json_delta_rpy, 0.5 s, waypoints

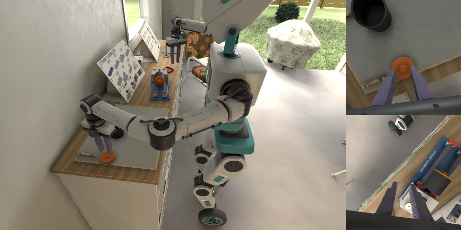R 340 -430 177, 0 0 -100, 82 57 0, 32. L 583 302 65, 0 0 -100, -96 27 0, 37. Base. Camera 239 837 750, 6 -76 -64, -99 -10 2

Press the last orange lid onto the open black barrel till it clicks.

{"right": {"position": {"x": -0.2, "y": -0.1, "z": 0.0}}, "left": {"position": {"x": 0.8, "y": 0.8, "z": -13.9}, "rotation": {"roll": 0.0, "pitch": -0.3, "yaw": -0.1}}}
